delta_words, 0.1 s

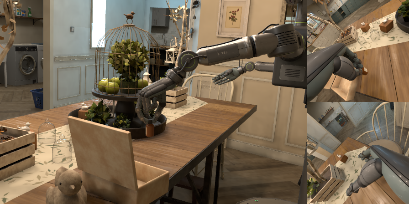R 508 304 2616, -83 43 -35, -26 26 93, 114, tips 18 -13 147, 25 124 148, 5 125 149, -15 125 145, -33 123 122. L 9 304 1231, -1 100 0, 100 1 5, 3, tips 17 -44 147, 28 -58 147, 7 -72 149, -12 -51 66, -26 -50 60. Camera 499, 1 19 98, 100 -6 0

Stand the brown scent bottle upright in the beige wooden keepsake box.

R right 0 L left 5 down 5 near 81 ccw 21 tipleft 1 close 3t503482494i499505498m500515493r500499500l501501501
